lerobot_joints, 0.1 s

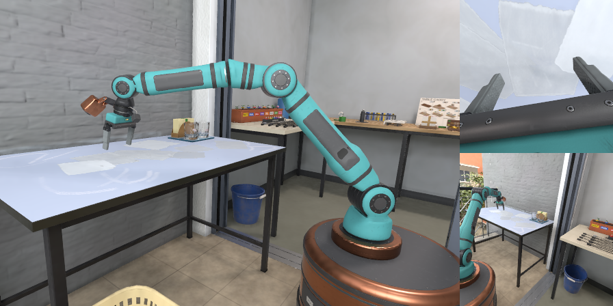R joints -31 38 61 -7 68 26, 932 503 814, 25 2 -97, -12 99 -1, 107. Base. Camera 30 1199 1015, 49 -85 -20, -86 -51 4
{"j1.pos": -31.4, "j2.pos": 38.3, "j3.pos": 60.7, "j4.pos": -6.7, "j5.pos": 67.9, "j6.pos": 26.1, "grip.pos": 97, "forward.pos": 0.0, "left.pos": 0.0, "turn_left.pos": 0.0}

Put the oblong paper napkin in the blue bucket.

{"j1.pos": -32.9, "j2.pos": 43.2, "j3.pos": 52.4, "j4.pos": -6.5, "j5.pos": 70.7, "j6.pos": 25.0, "grip.pos": 97, "forward.pos": -0.1, "left.pos": -0.2, "turn_left.pos": 0.0}
